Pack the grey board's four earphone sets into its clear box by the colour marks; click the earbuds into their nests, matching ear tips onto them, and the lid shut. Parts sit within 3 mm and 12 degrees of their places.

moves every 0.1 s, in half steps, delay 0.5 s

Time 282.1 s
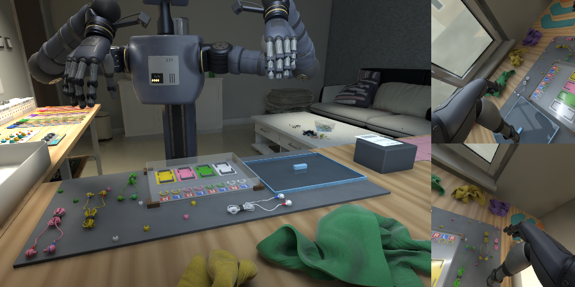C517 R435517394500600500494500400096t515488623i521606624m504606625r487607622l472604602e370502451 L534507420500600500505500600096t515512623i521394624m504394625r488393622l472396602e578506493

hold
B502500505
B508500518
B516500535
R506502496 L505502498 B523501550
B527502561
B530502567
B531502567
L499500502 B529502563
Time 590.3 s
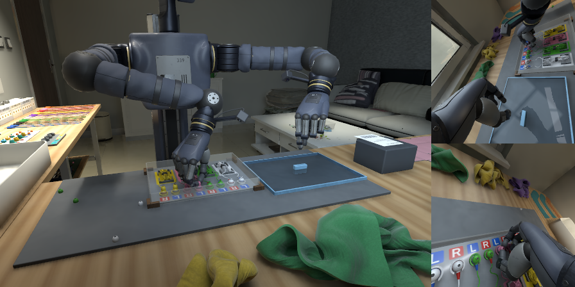C517 R487574395500600500456500410001t517534607i519555608m507545564r490543557l478541552e421504407 L558553418499600500553500585007t515469625i516437626m506457574r490460566l479461559e591499514

Rt500495500i499506500
Rt500496500i499507500m500499505r500498503l500499502
Rt500498500m500499507r500498504l501498506
Rm500499507r500497504
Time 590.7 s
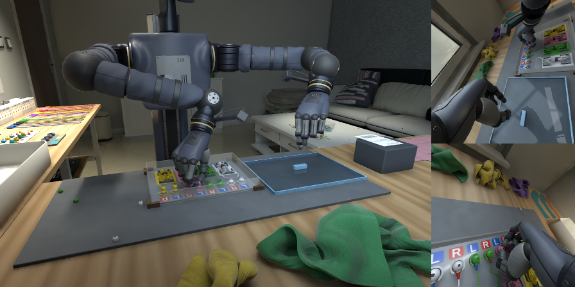C517 R487573395500600500456500410002t517534607i519556608m507545564r490543557l478541552e421503407 L558553418499600500553500585007t515469625i516437626m506457574r490460566l479461559e591499514

Rm500500505r500499506l500500503
Ri500501500l500500502
Rl500500502
hold
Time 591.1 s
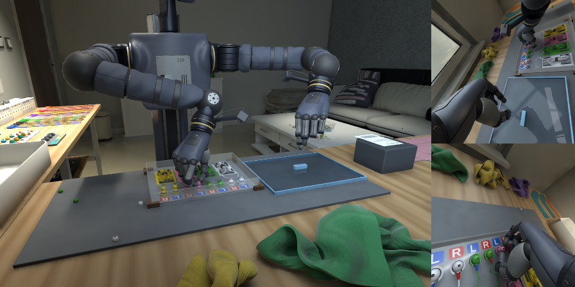C517 R487574395500600500456500410010t517528607i518562608m507544566r490542558l478541552e421504407 L558553418499600500553500585007t515469625i516437626m506457574r490460566l479461559e591499514

hold
R501482499
R500466497
R487456496500496500500
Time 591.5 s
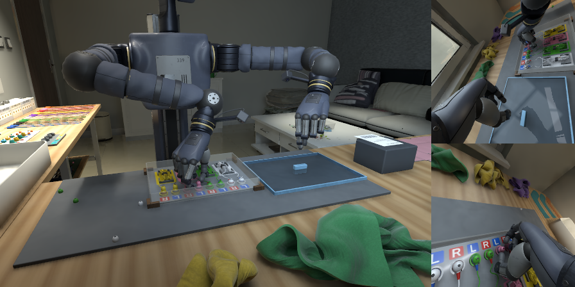C517 R487574395500600500456500410012t517528607i518565608m507543573r490540564l478539558e421504407 L558553418499600500553500585007t515469625i516437626m506457574r490460566l479461559e591499514

R464458494500490500500
R426472486500478500500e407468485
R390490480500466500500e367472491
R372500477501460501500m500500501e342476504
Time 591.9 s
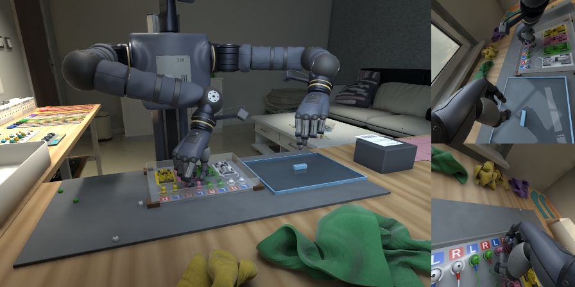C517 R487571395500600500456500410012t517528607i518566608m507544574r490540566l478539559e421503407 L558553418499600500553500585007t515469625i516437626m506457574r490460566l479461559e591499514

R369500477501460501500e331480521
R372500477500460500500e332482541
R373500478500460500500e331488562
R370500478500460500500e339498583
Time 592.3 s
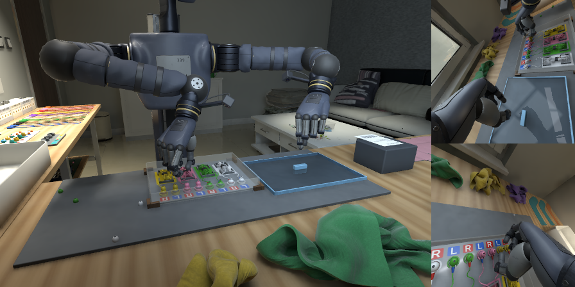C517 R476564393500600499467499406012t517528607i518566608m507544574r490540566l478539559e410497405 L558553418499600500553500585007t515469625i516437626m506457574r490460566l479461559e591499514

R372500477500462500500e348504600
R377502480500464500500e374502604
R392508482500468500500
R430522487500478500500
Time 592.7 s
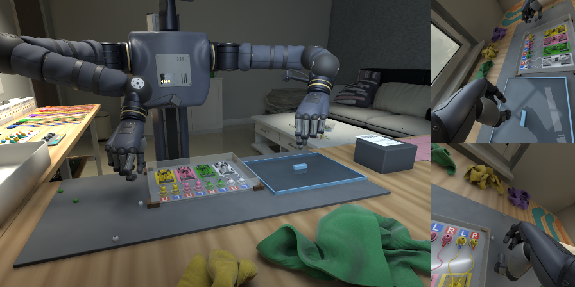C517 R448564388500600500497500400012t517528607i518566608m507544574r490540566l478539559e376493409 L558553418499600500553500585007t515469625i516437626m506457574r490460566l479461559e591498514

R469536493500490500500
R491526498
R499510499
R500500500500500500500
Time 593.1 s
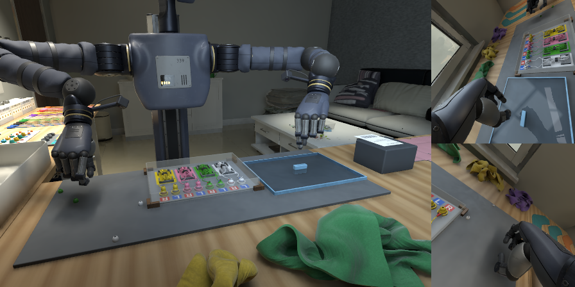C517 R421565383500600500525500403012t517528607i518566608m507544574r490540566l478539559e344493429 L557552418499600500553500585007t515469625i516437626m506457574r490460566l479461559e591499514

hold
hold
hold
hold
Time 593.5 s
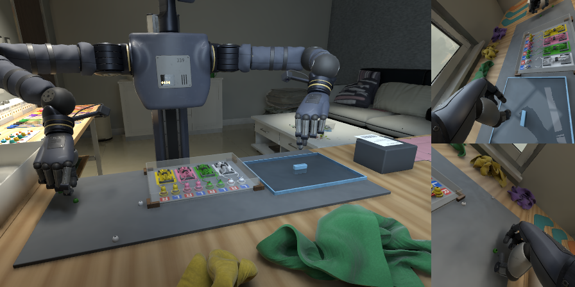C517 R415570382500600500532500405012t517528607i518566608m507544574r490540566l478539559e337495437 L558553418499600500553500585007t515469625i516437626m506457574r490460566l479461559e591499514

R501518501
R503538500
R503542500
R500532500
R499516501
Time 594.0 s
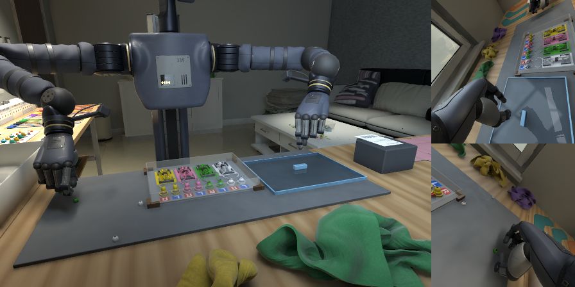C517 R415570382500600500532500405012t517528607i518566608m507544574r490540566l478539559e337495437 L558553418499600500553500585007t515469625i516437626m506457574r490460566l479461559e591499514

hold
hold
hold
Rt500505500i500495501
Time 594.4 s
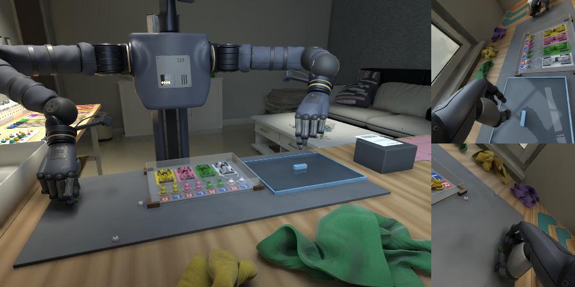C517 R415577382500600500532500405012t517528607i518566608m507544574r490540566l478539559e338497435 L558553418499600500553500585007t515469625i516437626m506457574r490460566l479461559e591499514

hold
Ri500495500
Ri501494500
Rt500501500
Rt500502500i501495500
Rt500503500i500495500
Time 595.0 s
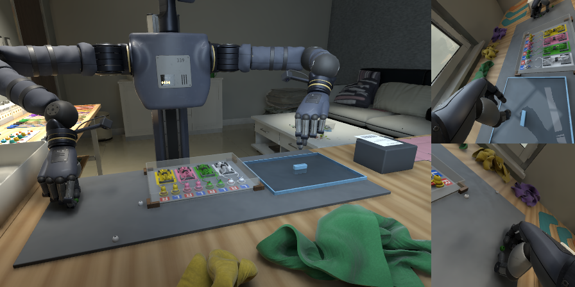C517 R415578382500600500532500405011t517529607i518565608m507544574r490540566l478539559e339497435 L558553418499600500553500585007t515469625i516437626m506457574r490460566l479461559e591499514

Rt500503500i500495500
Rt500500499i500498499
Rt501504496i501495496m500500497r500501498l501500498
Rt501508494i502492494r500500497
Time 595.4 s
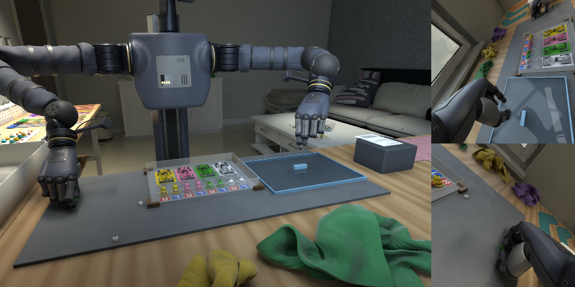C517 R415578382500600500532500405003t517533607i518558608m507544574r490540566l478539559e339497435 L558553418499600500553500585007t515469625i516437626m506457574r490460566l479461559e591499514

Rm500500497l501501497
Rt501509496i502491496m500500497r500500497
Rm500500497r500500497l501500498
Rm500500497l500500498
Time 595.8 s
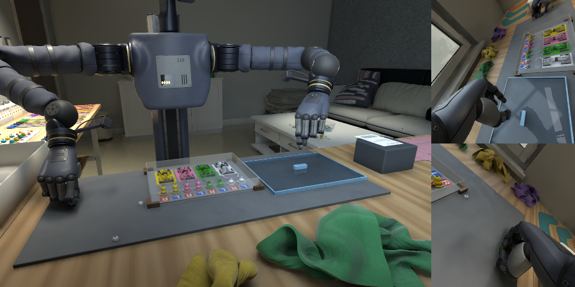C517 R415578382500600500532500405000t517535607i518556609m507544574r490540566l478539559e339497435 L558553418499600500553500585007t515469625i516437626m506457574r490460566l479461559e591499514

Rt501509496m500500497r500500497l500500498
hold
R500496500t501507497i500493496m500500497r500501497l500501498
R500486500t501506497i500494496m500500497l500501498
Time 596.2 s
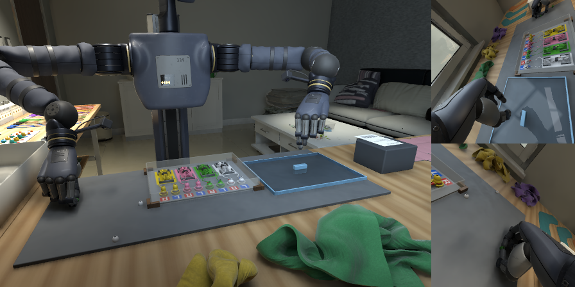C517 R415578382500600500532500405000t518535605i520555607m507544571r490540562l479540556e339497435 L558553418499600500553500585007t515469625i516437626m506457574r490460566l479461559e591499514

R501466499t500505498i499495497m500500497l500501498
R503444500m500501498r500501499
R523442505499506504500t500504498i500496497l500501499
R560456512499516510500m500501499r500501499e554474441
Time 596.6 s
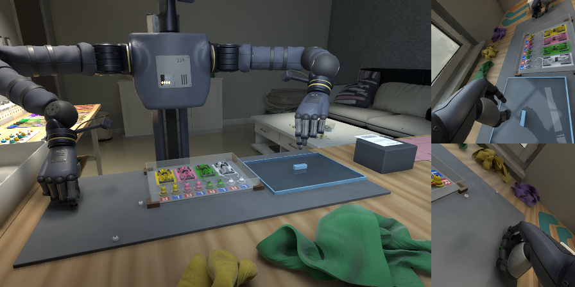C517 R415578382500600500532500405000t518535606i521554608m507544567r490540559l479540554e339497435 L557553418499600500553500585007t515469625i516437626m506457574r490460566l479461559e591499514

R597476519499526518500r499501499e603472397
R620490521498532523500i501496498r499502499e649478379
R630500524498536523500e686486386
R631500526498536523500m500500501r500501500e699496411
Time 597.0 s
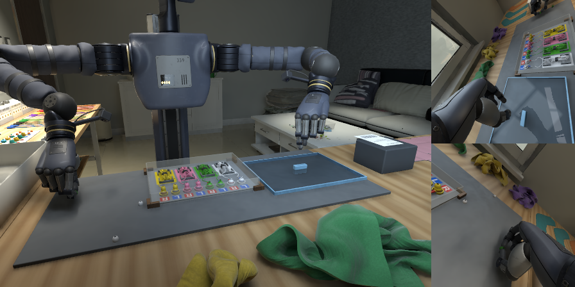C517 R415571382500600500532500405000t518535606i519554608m507544564r490541557l478541552e337496436 L558553418499600500553500585007t515469625i516437626m506457574r490460566l479461559e591499514

R630500524500536524500r500500501e706506442
R630502524502536524500l501499501e701514471
R631500526502534524500e694518496
R631498526504534522500
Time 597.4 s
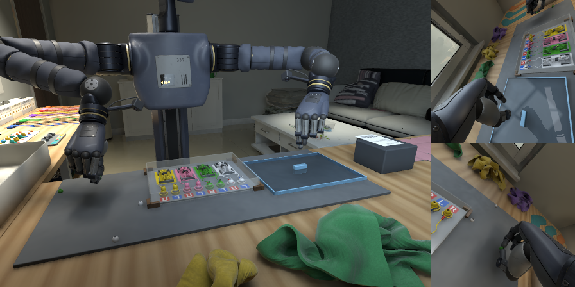C517 R433565385489599500515501401000t518535606i519555608m507545563r490542556l478542551e357491418 L558553418500600500553500585007t515469625i516437626m506457574r490460566l479461559e591499514

R624502525505534521500e671528538
R614504521505530518500e652540553
R593510517503524514500e620556556
R556524510500516508500e574558544
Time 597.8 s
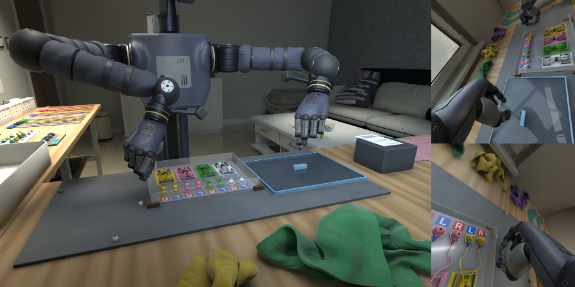C517 R460565390473596505487501401000t518535606i519555608m507545564r490543557l478542551e400492405 L557553418500600500553500585007t515469625i516437626m506457574r490460566l479461559e591499514

R523530502499508504500e531544526
R504520498
hold
hold
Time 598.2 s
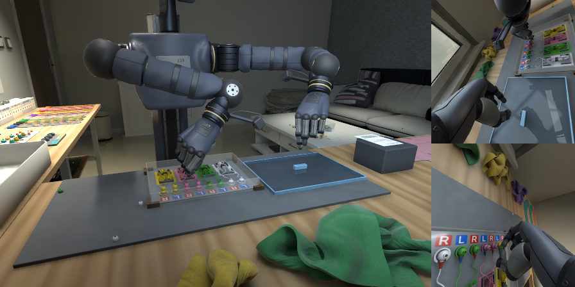C517 R486565396460590517463501407000t518535606i519555608m507545564r490543557l479541552e437498412 L558553418500600500553500585007t515469625i516437626m506457574r490460566l479461559e591499514

hold
Rt500503499m500500501
hold
hold
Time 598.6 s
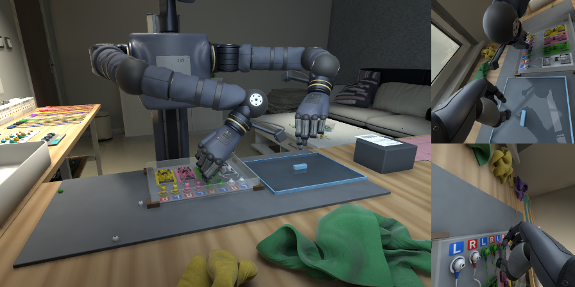C517 R493570398458588521456500410000t518535606i519555608m507545564r490543557l479541552e447508419 L558553418500600500553500585007t515469625i516437626m506457574r490460566l479461559e591499514

hold
hold
R500504500
R499508499
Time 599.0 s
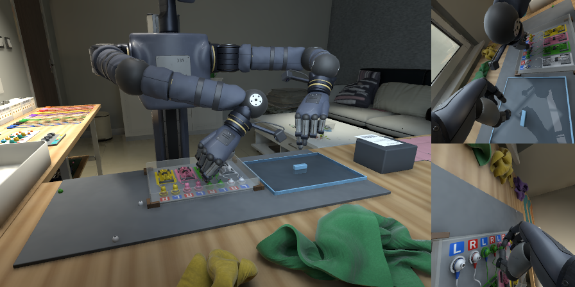C517 R493570398458588520456500410000t518535606i519555608m507545564r490543557l479541552e447508419 L558553418499600500553500585007t515469625i516437626m506457574r490460566l479461559e591499514

R499510499
R499508499
R500506500
R500504500
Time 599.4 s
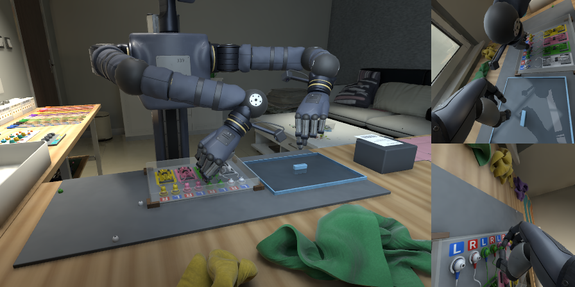C517 R493570398458588520456500410000t518535607i519555608m507545564r490543557l479541552e447508419 L558553418499600500553500585007t515469625i516437626m506457574r490460566l479461559e591499514

R499502501
R496502502
R496502502
R496500502
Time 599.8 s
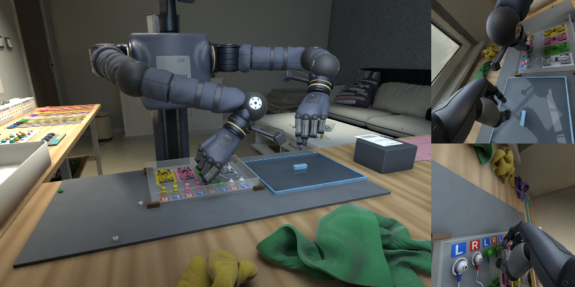C517 R493572397458588520456500410000t517534607i519555608m507545564r490543557l479541552e447509419 L558553418499600500553500585007t515469625i516437626m506457574r490460566l479461559e591499514

R494500503495500490500
R494500503491500481500
R493500502488500475500
R496500502486500471500t501504498i500497498
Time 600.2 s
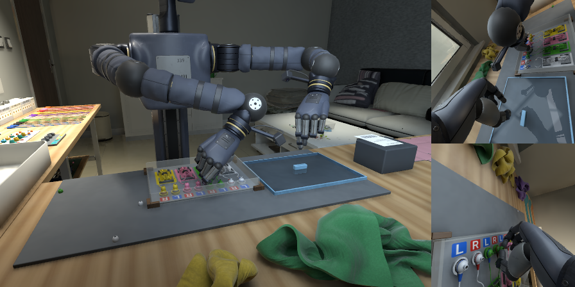C517 R493572397458588520456500410001t517534607i519555608m507545564r490543557l479541552e447509419 L558553418499600500553500585007t515469625i516437626m506457574r490460566l479461559e591499514

R496500502486500471500t501503499i500498499m500499501r500499501l500500501e454486476
R496500502486500471500m500499502r500499502l500499502e460476479
R497500500488500472500m500499503r500499502
R499502501489500474500t500503499r500499502
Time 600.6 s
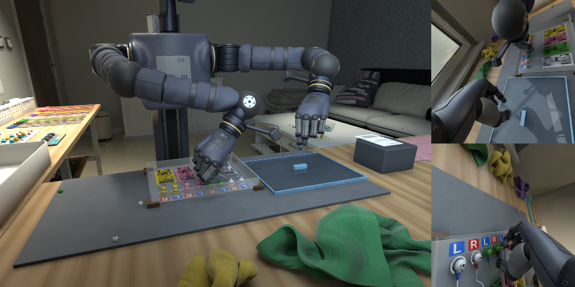C517 R493572398466593516456500410001t518534607i519555608m507545564r490543557l479541552e443509416 L558553418499600500553500585007t515469625i516437626m506457574r490460566l479461559e591499514

R499502501491500481500
R500502500495500487500
R501504499
R501504499
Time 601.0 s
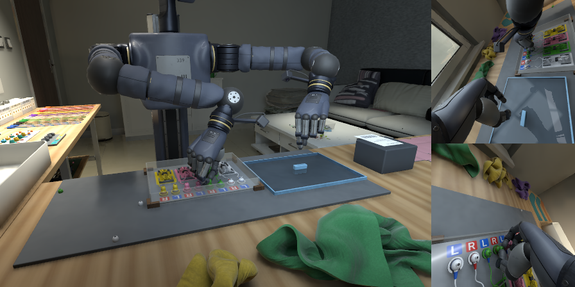C517 R493572398487599506456499410000t518534607i519555608m507544566r490542559l478540553e433506411 L558553418499600500553500585007t515469625i516437626m506457574r490460566l479461559e591499514

R501504499
R501504499
R501504499
Ri501496498
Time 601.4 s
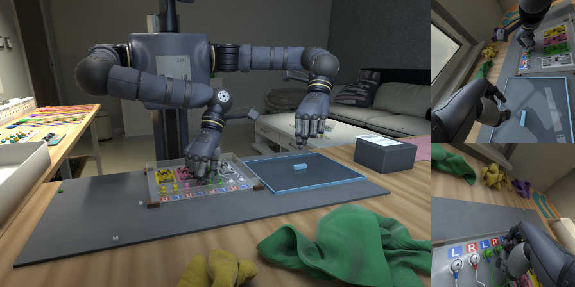C517 R493573398500600500456500410000t518534607i519555608m507544567r490541560l478540554e427507409 L558553418499600500553500585007t515469625i516437626m506457574r490460566l479461559e591499514

R501502499t501504498m500500499
Ri501496497r500501499
Rm500501498r500501498l501501499
hold
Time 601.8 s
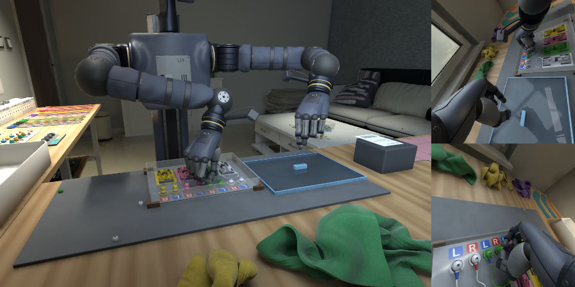C517 R493573397500600500456500410000t517534607i519555608m507544567r490541560l478540554e427507409 L557553418499600500553500585007t515469625i516437626m506457574r490460566l479461559e591499514

hold
Rt500502499i500498499
Rt500500501i500499500m500499501r500500501l500499501
Rt500498500i500501500
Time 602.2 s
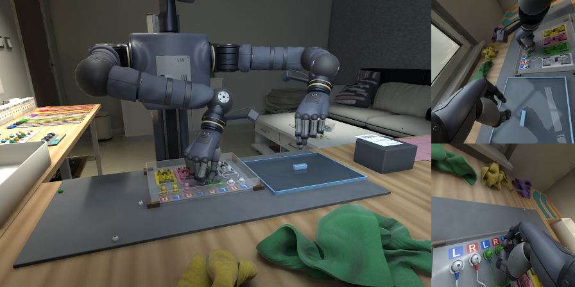C517 R493573397500600500456500410000t517534607i519555608m507544567r490542559l478540554e427507409 L557553418499600500553500585007t515469625i516437626m506457574r490460566l479461559e591499514

Rt500497500i500503500
Rt500495501i499505500
Rt500493500i499509500m500500502r500499501l500500501
Rt500497500m500500505r500500502l500500502
Rt500500499m500500506r500500502
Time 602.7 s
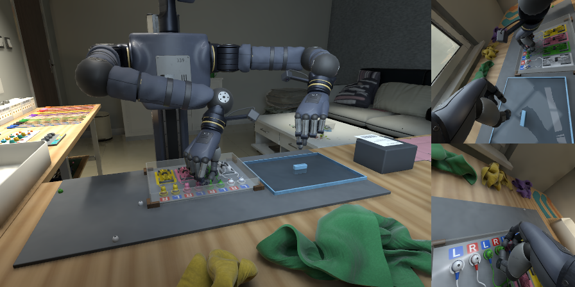C517 R493573397500600500456500410001t517534607i519555608m507544566r490542558l479541553e427507409 L558553418499600500553500585007t515469625i516437626m506457574r490460566l479461559e591499514

Rr500500502l500500502
Rm499500503r500500502
Rr500500502l500500502
R500500500r500500502
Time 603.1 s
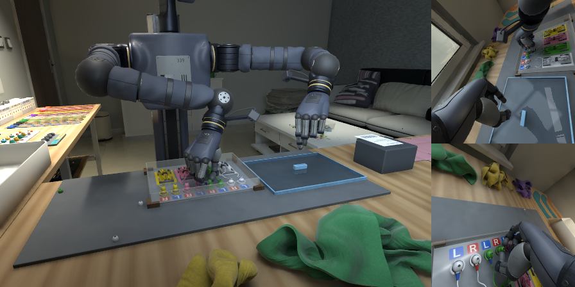C517 R494574397500600500456500410009t517528607i518561608m507544567r490542559l478540554e427507409 L558553418499600500553500585007t515469625i516437626m506457574r490460566l479461559e591499514

Rm500500501r500500502l501500502
hold
Rr500499501
R500490500r500499501l500499501 L510500504
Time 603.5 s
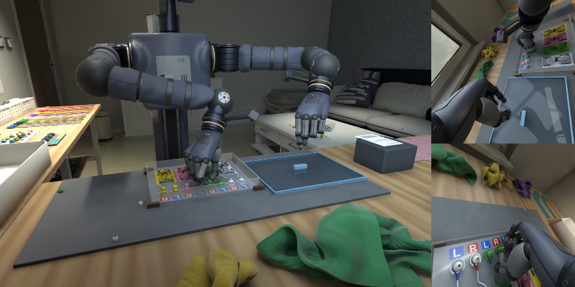C517 R494574397500600500456500410011t517528606i518565608m506543573r490542563l478540557e427507409 L558553418499600500553500585007t515469625i516437626m506457574r490460566l479461559e591499514

R500470500 L529500510
R487456499499498499500e486470492 L553500516
R465456500499492499500r500500501e461466486 L575500522
R431468499500484500500e423472481 L575498525
R392486496501476501500e380474479 L557498520
R367498494500470500500 L533500511
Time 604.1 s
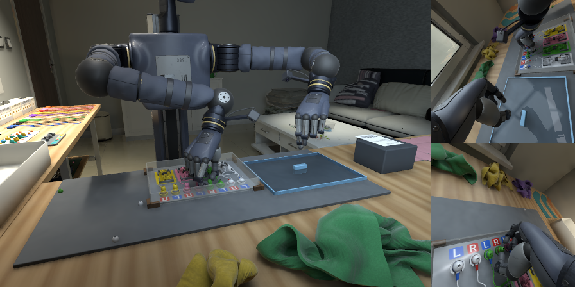C517 R494573397500600500456500410011t517528606i518565608m506543574r490541565l479540559e427507409 L558553418499600500553500585007t515469625i516437626m506457574r490460566l479461559e591499514

R360500496500468500500 L513500504
R363498496501468501500e331482521
R364500497501468501500e330478542
R363500496500468500500e327482567
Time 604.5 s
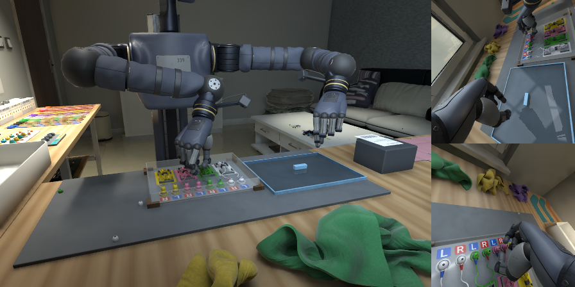C517 R486565397500600500462500408011t517528606i518565608m506543574r490540566l478539560e418501406 L572553423499600500553500585007t515469625i516437626m506457574r490460566l479461559e592499520

R361500497500468500500
R361500497500468500500
R361502497500468500500
R365500496500468500500
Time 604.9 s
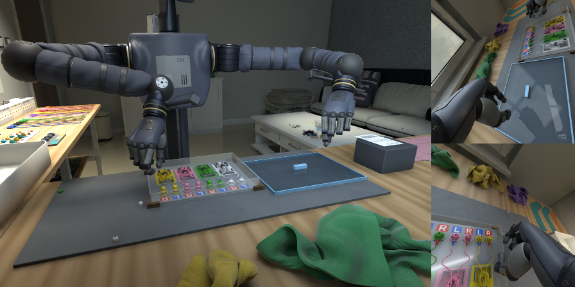C517 R457564396500600500484500401011t517528606i518565608m506543574r490541566l478539560e384497407 L577553424499600500553500585007t515469625i516437626m506457574r490460566l479461559e592499522

R370502497501470501500
R397514497500476500500
R440532497500486500500
R477534498
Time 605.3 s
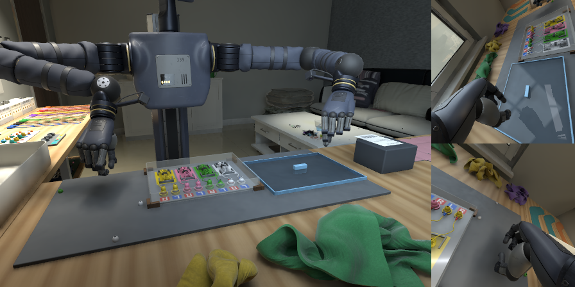C517 R428564395500600500508500400011t517528606i518565608m506543574r490541566l478539560e347495426 L577553424499600500553500585007t515469625i516437626m506457574r490460566l479461559e592499522

R496518499
R500504500
hold
hold
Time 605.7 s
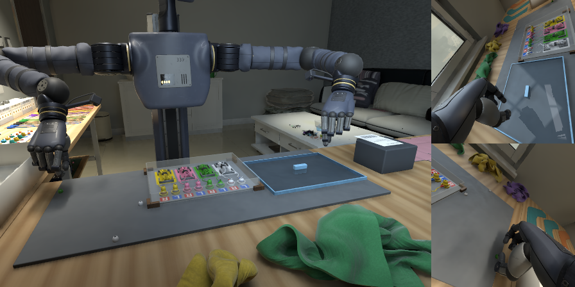C517 R402565395501600500530500404011t517528606i518565608m506543574r490541566l478539560e325498457 L576553424499600500553500585007t515469625i516437626m506457574r490460566l479461559e592499522

hold
hold
hold
R500520497
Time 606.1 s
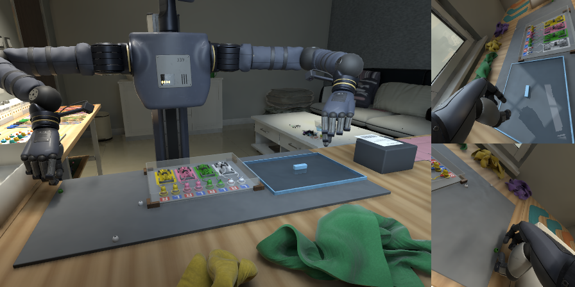C517 R399570394500600500532500405011t517528606i518565608m506543574r490541566l478539560e325498459 L577553424499600500553500585007t515469625i516437626m506457574r490460566l479461559e592499522

R501538496
R501540496
R501530499
R500518500
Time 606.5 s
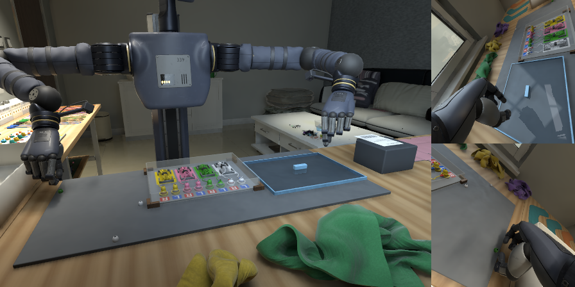C517 R399570394500600500532500405011t517528606i518565608m506543574r490541566l478539560e325498459 L577553424499600500553500585007t515469625i516437626m506457574r490460566l479461559e592499522

R500506500
hold
Ri499501500
hold
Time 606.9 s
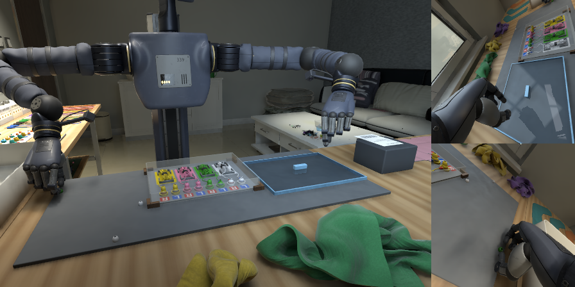C517 R399577394500600500532500405011t517528606i518565608m506543574r490541566l478539560e326498456 L577553424500600500553500585007t515469625i516437626m506457574r490460566l479461559e592499522

Rt500505500i500496501
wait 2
Ri501495500
Rt500501500i501494500
Rt500502500
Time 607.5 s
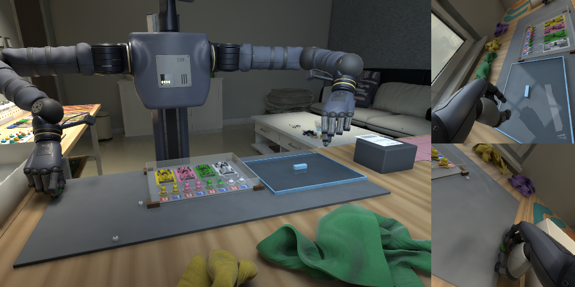C517 R399578394500600500532500405011t517528606i518565607m506543574r490541566l478539560e326499455 L577553424499600500553500585007t515469625i516437626m506457574r490460566l479461559e592499522

Rt500502500i500495500
Rt500503500i500495500
Rt500498500i500499500
R499502501t501502498i501497498m500500499r500500499l501500499
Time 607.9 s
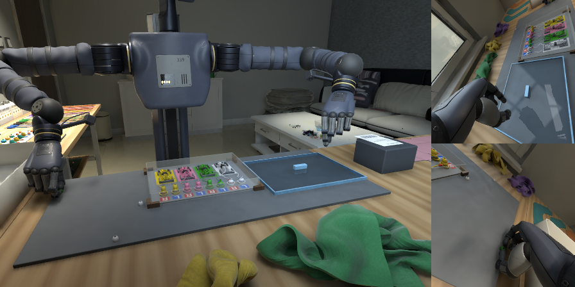C517 R399578393500600500532500405004t517533606i518562608m506543574r490541566l478539560e326499455 L577553424499600500553500585007t515469625i516437626m506457574r490460566l479461559e592499522

Rt501506496i501494496m500500497r500500497l501500497
Rt501509495i501492495
Rt501508496m500500497r500500497l501500497
Rt501508496i502491495m500500497r500500497l501500497
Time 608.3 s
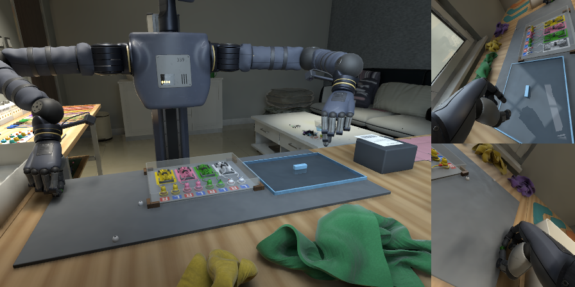C517 R399578393500600500532500405000t517535607i518557608m506543574r490541566l478539560e326499455 L577553424499600500553500585007t515469625i516437626m506457574r490460566l479461559e592499522

Rm500500497r500500497
Rt501508496m500500497r500500497l500500498
Ri501491496m500500497r500500497l500500498
R500496500t501507497i501492496m500500497l500501498
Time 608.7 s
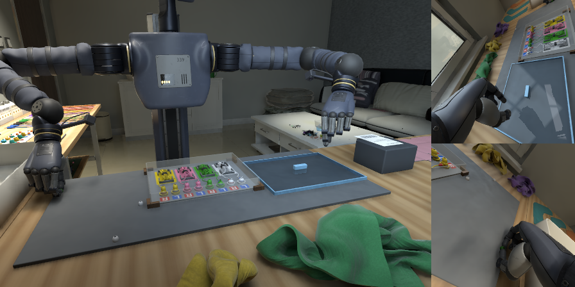C517 R399578394500600500532500405000t518535606i519556608m506543572r490540564l479539557e326499455 L577553424499600500553500585007t515469625i516437626m506457574r490460566l479461559e592499522

R500486500t501506497i501494497m500500497r500501497
R500470500t500505498m500500497l500501499
R503446500499500501500i501495497m500501498l500501499
R520436502499502504500t500504498r499501499
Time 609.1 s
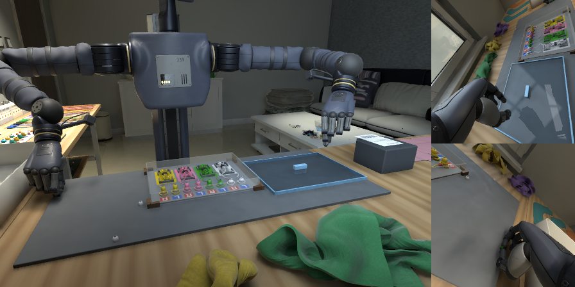C517 R399578394500600500532500405000t518536606i519555607m506543568r490540560l479539554e326499455 L577553424499600500553500585007t515469625i516437626m506457574r490460566l479461559e592499522

R563452506498506511500i501496497m500501499l500501499
R601476506497512519500r499502499e572482365 Le501500501
R622492504495516523500i501496498
R628498503494518524500r500501500
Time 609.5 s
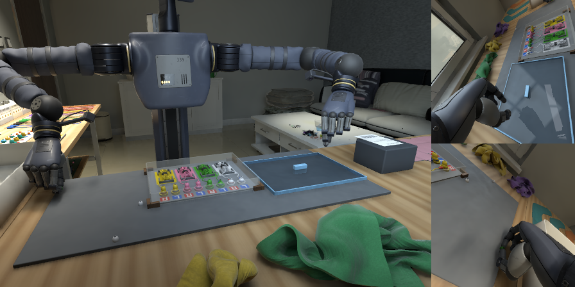C517 R399575394500600500532500405000t518536606i519555608m506544564r491541557l479540552e326498456 L577553424499600500553500585007t515469625i516437626m506457574r490460566l479461559e592499522

R631502509497518524500t501503499i500496498m500500501e681492351
R633500509497520524500l500500501e696494379
R636500509497524521500e703504412
R641502510498528520500e706508445
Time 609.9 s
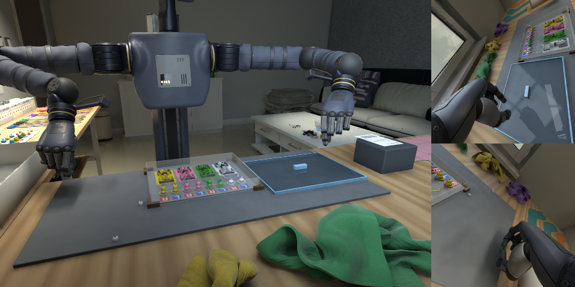C517 R410565395493600499527501404000t517535606i519555608m506545563r490542556l478541551e332496443 L576552424500600500553500585007t515469625i516437626m506457574r490460566l479461559e592499522

R641502510499530518500e710488476
R639500508501532517500e705466504
R636496506501536514500e685480526
R633496506500538511500e663520541
